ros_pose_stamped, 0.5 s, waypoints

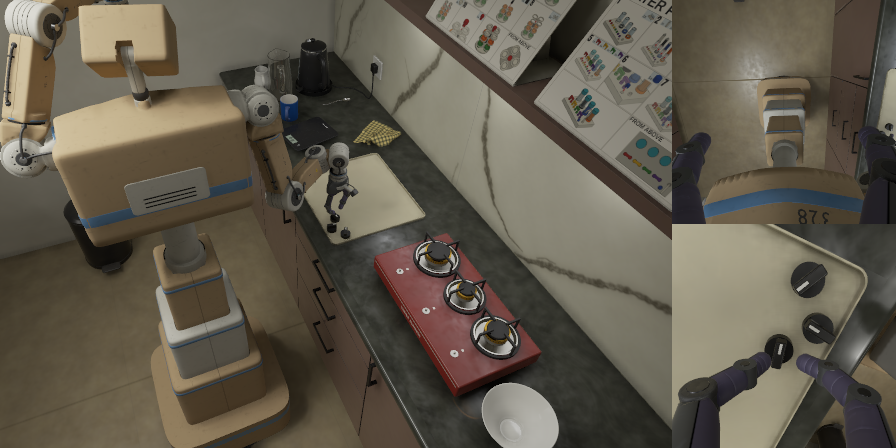R 52 -544 71, 0 0 -100, -34 94 0, 22, tips 0 -19 146, 0 19 147. L 347 -14 598, 0 0 -100, 0 -100 0, 126, tips 0 75 146, 0 -74 147. Base. Camera -1123 27 1333, 63 -30 -72, -41 -91 3
right_pose: {position: {x: 0.0523, y: -0.5435, z: 0.0714}, orientation: {x: 0.174, y: -0.985, z: -0.001, w: 0.002}}
right_gripper: {position: 0.0215}
right_thumb: {thumb_x: 0.0000, thumb_y: -0.0195, thumb_z: 0.1459}
right_index: {index_x: 0.0000, index_y: 0.0187, index_z: 0.1468}
left_pose: {position: {x: 0.3466, y: -0.0137, z: 0.5978}, orientation: {x: -1.000, y: 0.000, z: 0.001, w: 0.001}}
left_gripper: {position: 0.1261}
left_thumb: {thumb_x: 0.0000, thumb_y: 0.0746, thumb_z: 0.1460}
left_index: {index_x: 0.0000, index_y: -0.0741, index_z: 0.1465}
base: {forward: 0.0000, left: 0.0000, turn_left: 0.000}

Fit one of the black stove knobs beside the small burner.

right_pose: {position: {x: 0.0644, y: -0.5456, z: 0.0705}, orientation: {x: 0.084, y: -0.996, z: -0.001, w: 0.001}}
right_gripper: {position: 0.0220}
right_thumb: {thumb_x: 0.0000, thumb_y: -0.0191, thumb_z: 0.1458}
right_index: {index_x: 0.0000, index_y: 0.0185, index_z: 0.1465}
left_pose: {position: {x: 0.3467, y: -0.0137, z: 0.5978}, orientation: {x: -1.000, y: 0.000, z: 0.000, w: 0.001}}
base: {forward: 0.0001, left: 0.0001, turn_left: 0.000}
